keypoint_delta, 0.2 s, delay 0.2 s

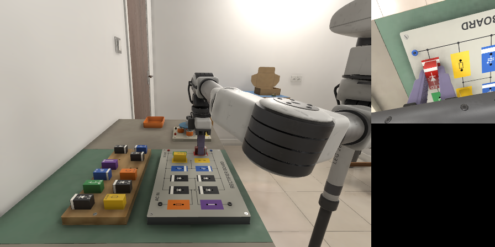R 55 272 587, 0 100 0, 2 0 -100, 19. Base. Camera 307, 0 29 96, 100 -1 0

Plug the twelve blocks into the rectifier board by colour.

R500500500500500518500500482 B500500500
